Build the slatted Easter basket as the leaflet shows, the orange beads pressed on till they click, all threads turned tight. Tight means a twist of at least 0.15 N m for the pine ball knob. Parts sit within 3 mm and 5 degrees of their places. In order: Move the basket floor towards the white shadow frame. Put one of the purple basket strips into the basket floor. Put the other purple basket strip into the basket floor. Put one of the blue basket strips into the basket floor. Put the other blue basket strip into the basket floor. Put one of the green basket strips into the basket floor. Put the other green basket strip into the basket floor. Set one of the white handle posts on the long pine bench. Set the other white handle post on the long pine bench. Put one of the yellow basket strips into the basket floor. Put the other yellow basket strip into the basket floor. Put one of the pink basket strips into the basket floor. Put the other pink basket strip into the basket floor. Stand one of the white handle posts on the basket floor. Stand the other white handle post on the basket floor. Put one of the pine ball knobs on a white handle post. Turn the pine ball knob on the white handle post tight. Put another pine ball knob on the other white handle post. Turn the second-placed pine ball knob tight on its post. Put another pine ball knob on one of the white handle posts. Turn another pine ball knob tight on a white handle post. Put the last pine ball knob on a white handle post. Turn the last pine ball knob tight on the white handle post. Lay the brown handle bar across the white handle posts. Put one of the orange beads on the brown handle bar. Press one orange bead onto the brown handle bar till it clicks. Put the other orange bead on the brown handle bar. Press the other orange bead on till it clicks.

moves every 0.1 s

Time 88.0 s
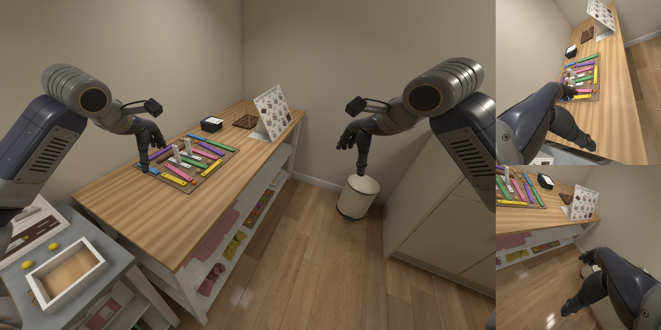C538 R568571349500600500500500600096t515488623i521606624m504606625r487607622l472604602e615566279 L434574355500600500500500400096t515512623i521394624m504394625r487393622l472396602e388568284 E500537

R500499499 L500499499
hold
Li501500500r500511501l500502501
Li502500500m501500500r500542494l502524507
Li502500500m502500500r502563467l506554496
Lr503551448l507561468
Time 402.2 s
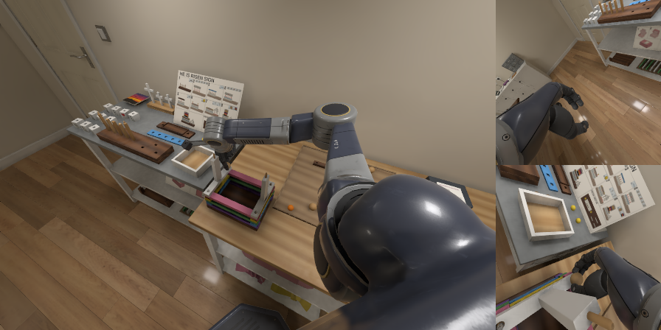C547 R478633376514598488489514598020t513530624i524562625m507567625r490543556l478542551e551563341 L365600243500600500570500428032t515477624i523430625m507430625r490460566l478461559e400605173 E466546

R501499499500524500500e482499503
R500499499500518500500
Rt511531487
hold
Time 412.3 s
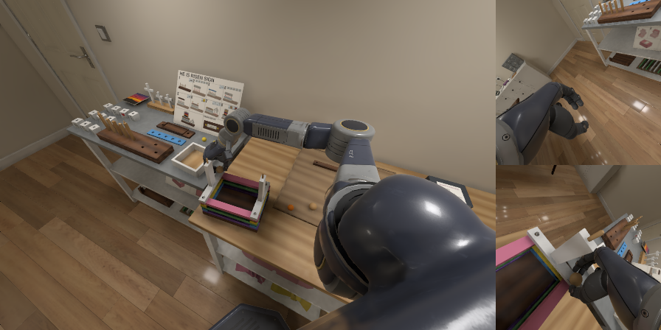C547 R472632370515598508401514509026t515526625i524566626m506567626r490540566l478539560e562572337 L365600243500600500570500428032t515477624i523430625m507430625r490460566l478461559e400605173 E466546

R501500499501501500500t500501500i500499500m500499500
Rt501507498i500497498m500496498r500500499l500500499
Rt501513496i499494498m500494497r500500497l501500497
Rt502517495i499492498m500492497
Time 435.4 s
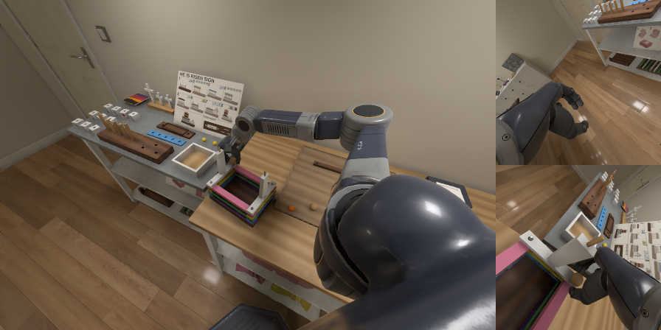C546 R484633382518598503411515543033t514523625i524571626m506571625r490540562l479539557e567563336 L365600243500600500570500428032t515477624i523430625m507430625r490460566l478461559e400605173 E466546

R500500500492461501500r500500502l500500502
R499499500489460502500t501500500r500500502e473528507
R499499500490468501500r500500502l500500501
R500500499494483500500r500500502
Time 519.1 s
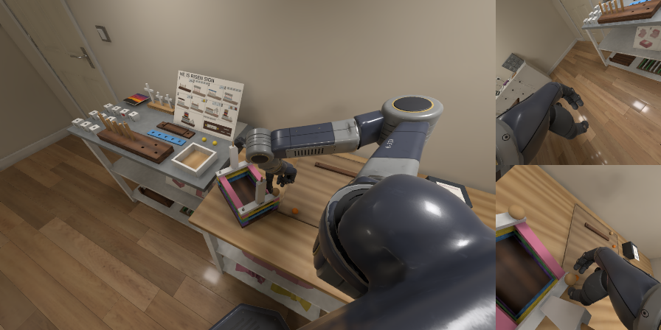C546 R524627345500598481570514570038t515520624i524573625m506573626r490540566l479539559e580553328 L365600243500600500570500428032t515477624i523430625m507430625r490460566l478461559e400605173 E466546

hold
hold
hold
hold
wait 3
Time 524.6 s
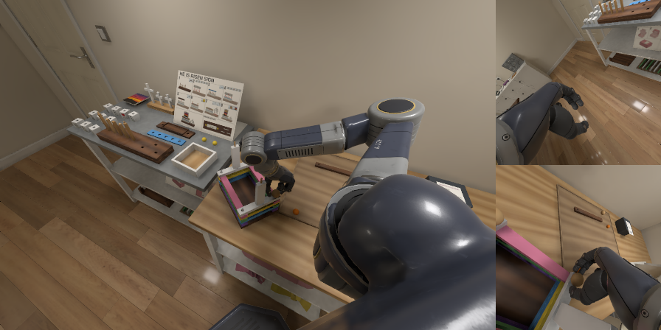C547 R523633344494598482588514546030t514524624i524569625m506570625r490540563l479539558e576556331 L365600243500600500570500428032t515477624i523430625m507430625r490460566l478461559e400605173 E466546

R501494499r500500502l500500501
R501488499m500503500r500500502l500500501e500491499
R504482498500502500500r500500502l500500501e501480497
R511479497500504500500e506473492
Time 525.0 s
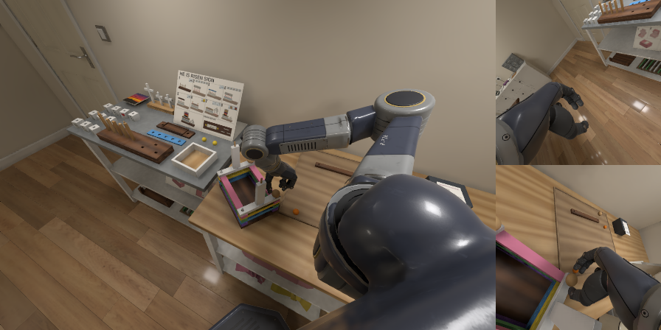C547 R525627343493598482589514544037t515521624i524572625m506573625r490540565l479539559e576551330 L365600243500600500570500428032t515477624i523430625m507430625r490460566l478461559e400605173 E466546

R524488495500509500500e517481485
R538500492500515500500e527494478
R550511491500519500500e535502471
R556517490500521500500e536504466
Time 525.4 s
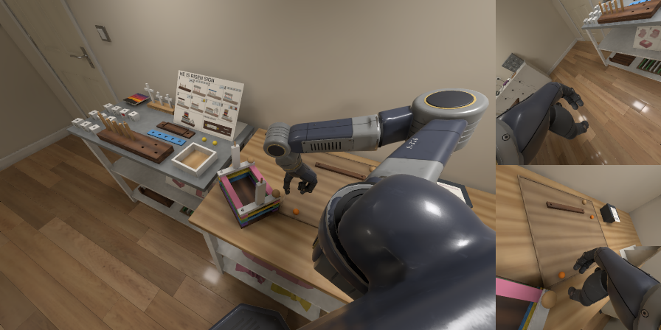C546 R542628340489598485597514522037t515521624i524572625m506573625r490540566l479539559e588547321 L365600243500600500570500428032t515477624i523430625m507430625r490460566l478461559e400605173 E466546

R558520488500523500500e533505463
R558520488500523500500e530506461
R558520489500523500500e526506461
R557520488500523499500e522506462
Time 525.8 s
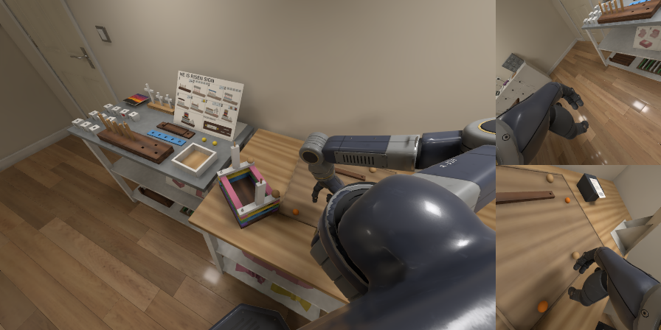C546 R567638336484598489598515487037t515521624i524572625m506573625r490540566l479539559e601549303 L365600243500600500570500428032t515477624i523430625m507430625r490460566l478461559e400605174 E466546

R555520488500521499500e516507467
R551519490500520500500e513507470
R540517492500516500500
R526516494500510499500
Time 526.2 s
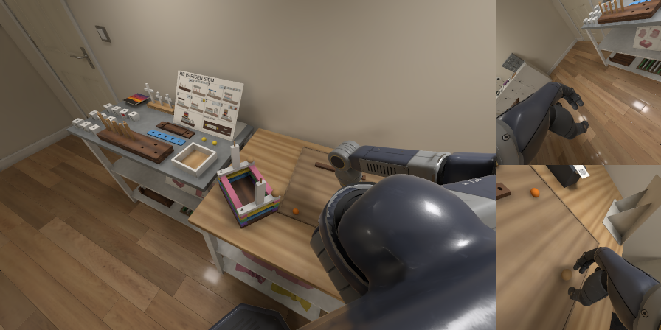C546 R587645332482598493591515461037t515521624i524572625m506573625r490540566l479539559e607552290 L365600243500600500570500428032t515477624i523430625m507430625r490460566l478461559e399605174 E466546

R513512497501505499500
R504507499
R500503499
hold
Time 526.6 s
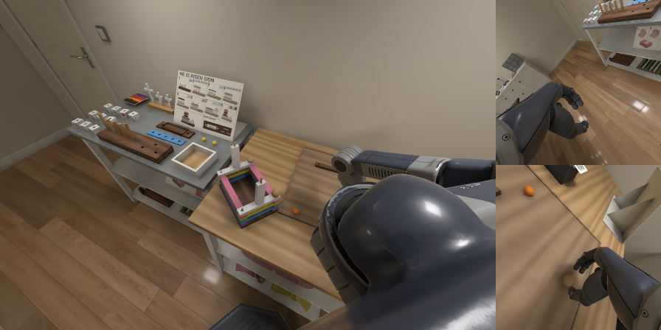C546 R589648332482598495590514459037t515521624i524572625m506573625r490540566l479539559e608555289 L365600243500600500570500428032t515477624i523430625m507430625r490460566l478461559e399605174 E466546

hold
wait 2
R500503499
R499508499499500500500
R499511500
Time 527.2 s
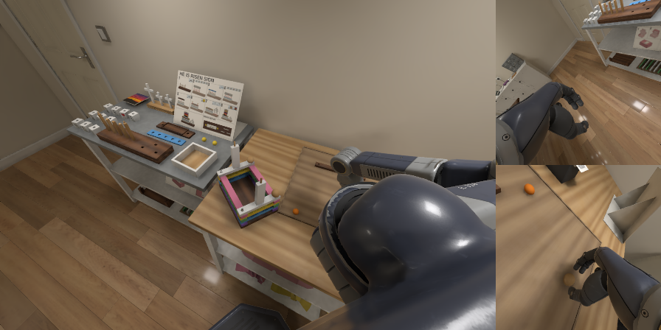C546 R589650332482598494590514459037t515521624i524572625m506573625r490540566l479539559e608556290 L365600243500600500570500428032t515477624i523430625m507430625r490460566l478461559e399605174 E466546

R499512500
R500511499500499500500
R500509499
R500506499
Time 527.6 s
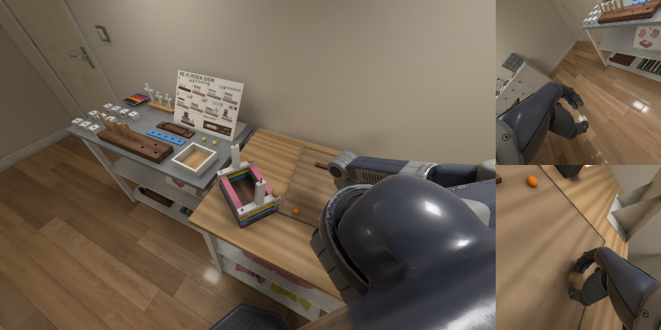C546 R588655332482598493590514459037t515521624i524572625m506573625r490540566l479539559e607560291 L365600243500600500570500428032t515477624i523430625m507430625r490460566l478461559e399605174 E466546

R500504499
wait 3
Ri500501501
R500501500
hold
hold
R500502499
hold
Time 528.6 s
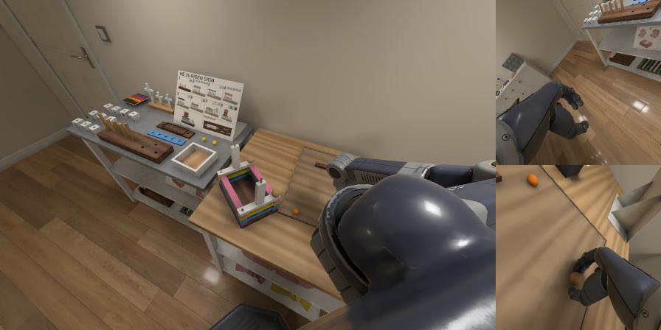C546 R589656332483598493590513459037t515521624i524572625m506573625r490540566l479539559e607561292 L365600243500600500570500428032t515477624i523430625m507430625r490460566l478461559e399605174 E466546

Ri500502500
Rt500503500i500496500m500496500
Rt500504500i500495500m500495500
hold
Rt500503500i500495500m500495500
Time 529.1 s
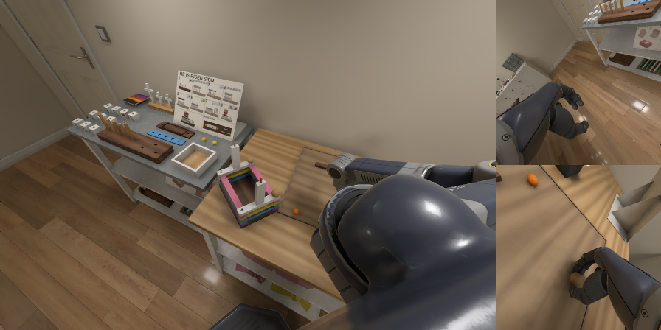C546 R589656332483598493590513459029t515524624i524568625m506569625r490540566l479539559e607561292 L365600243500600500570500428032t515477624i523430625m507430625r490460566l478461559e399605174 E466546

Rt500503500i500495500m500495500
Ri500495500m500495500
Rt500498500i500495500m500498500
Rt500503499i500498499m500499499
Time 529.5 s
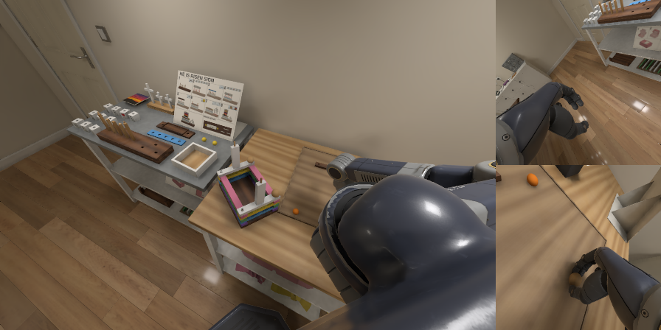C546 R589656332483598493590513459025t515524624i524564626m506564625r490540566l479539559e607561292 L365600243500600500570500428032t515477624i523430625m507430625r490460566l478461559e399605174 E466546

Rt501511497i499496498m500496498r500500498l500500498
Rt502518496i499494498m500493497r500500497l501500497
R500500500t502517496
R499495500500499500500i499493498r500500497l501501497e499495502
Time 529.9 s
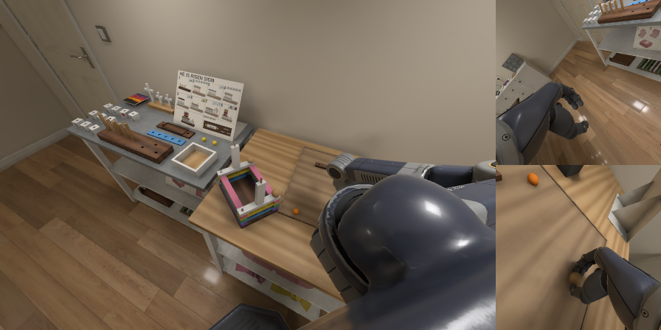C546 R588656332482598493590514459022t515527624i524564625m506564625r490540563l479539557e607561292 L365600243500600500570500428032t515477624i523430625m507430625r490460566l478461559e399605174 E466546

R496490501500496500500i499492498m500492497r500500497e500490501
R488484503500487500500l500500498e498485505
R479479506500477500500r500501497l500500498
R469479510500467500500
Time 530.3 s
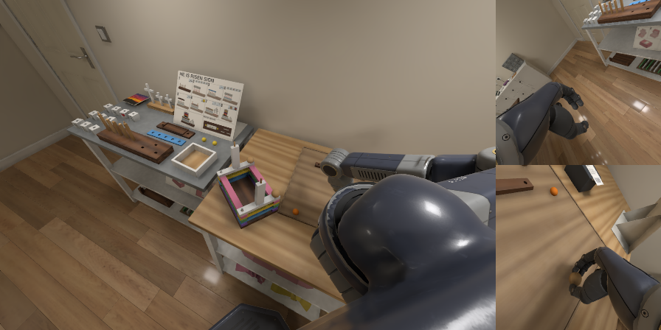C546 R581649334485598489598513484022t515527624i524564625m507564625r490541559l479540554e606555294 L365600243500600500570500428032t515477624i523430625m507430625r490460566l478461559e399605174 E466546

R462481513500460500500r500501497l500501498e490484519
R459482514500457500500e488483521
R458481513500456500500e489481518
R458481513500456501500r500501499l500501498e489482515
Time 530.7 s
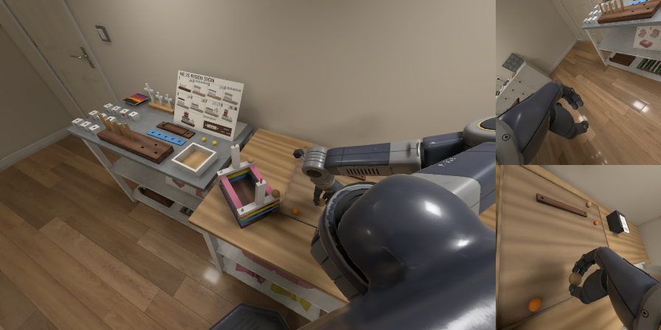C547 R563641340495598481587513548022t515527624i524564625m507564625r490541557l478541552e601548302 L365600243500600500570500428032t515477624i523430625m507430625r490460566l478461559e400605173 E466546

R458482513500456501500e489483513
R458482512500456501500e488483511
R458482512500455501500r500501499e493492505
R458482512500455500500e498499502
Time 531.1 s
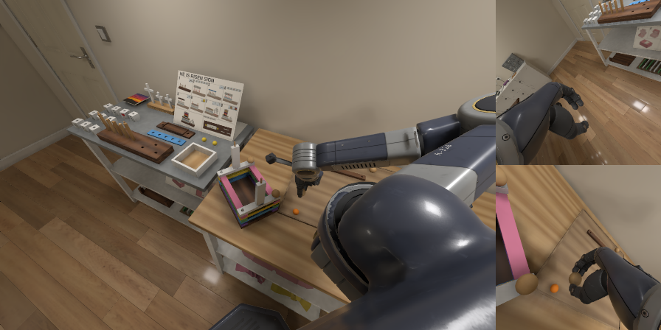C546 R545633346508598482537514592022t515527624i524564625m507564625r490543556l478542551e597541307 L365600243500600500570500428032t515477624i523430625m507430625r490460566l478461559e400605173 E466546

R459482512501456501500e498500501
R460482512500456501500e501502500
R460482512500456501500e502508501
R459482512500456501500e499508505
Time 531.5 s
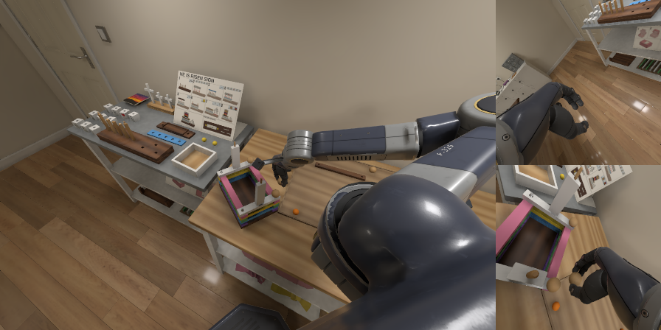C546 R527625352517598490471514595022t515527624i524564625m507564625r490543556l478542551e597542308 L365600243500600500570500428032t515477624i523430625m507430625r490460566l478461559e400605174 E466546

R459482512500456501500
R460482512500456501500
R460481512500456501500
R460481512500456501500
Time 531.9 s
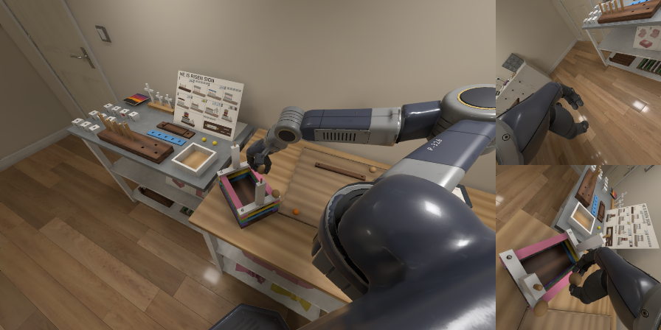C546 R509617358520598503418515556022t515527624i524564625m507564625r490543556l478542551e592542314 L365600243500600500570500428032t515477624i523430625m507430625r490460566l478461559e400605174 E466546

R460482512500456501500
R461482512500455501500
R461482512500455501500e467521532
R461482512500455500500e459518533
